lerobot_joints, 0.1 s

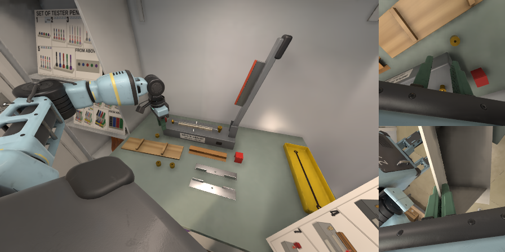R joints 154 65 -111 107 -40 107 -8, 353 -311 281, -41 28 -87, 72 -49 -50, 3. L joints 124 71 -103 95 93 -84 3, 491 460 84, 2 -1 -100, 35 94 0, 33. Torso joints 426. Base. Head 37 39. Camera 172 51 486, 62 46 -63, 60 -80 0
{"right_j1.pos": 154.0, "right_j2.pos": 65.3, "right_j3.pos": -110.6, "right_j4.pos": 106.9, "right_j5.pos": -40.2, "right_j6.pos": 106.7, "right_j7.pos": -8.2, "right_grip.pos": 2, "left_j1.pos": 123.6, "left_j2.pos": 70.9, "left_j3.pos": -102.8, "left_j4.pos": 94.8, "left_j5.pos": 92.7, "left_j6.pos": -84.2, "left_j7.pos": 3.2, "left_grip.pos": 30, "t1.pos": 426.2, "forward.pos": 0.0, "left.pos": 0.0, "turn_left.pos": 0.0, "pan.pos": 36.7, "tilt.pos": 39.0}

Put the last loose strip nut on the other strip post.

{"right_j1.pos": 153.9, "right_j2.pos": 65.2, "right_j3.pos": -110.6, "right_j4.pos": 106.6, "right_j5.pos": -39.9, "right_j6.pos": 106.9, "right_j7.pos": -8.3, "right_grip.pos": 0, "left_j1.pos": 121.9, "left_j2.pos": 74.6, "left_j3.pos": -103.0, "left_j4.pos": 95.0, "left_j5.pos": 91.9, "left_j6.pos": -82.8, "left_j7.pos": 6.3, "left_grip.pos": 30, "t1.pos": 426.3, "forward.pos": 0.0, "left.pos": 0.0, "turn_left.pos": 0.0, "pan.pos": 36.6, "tilt.pos": 39.0}
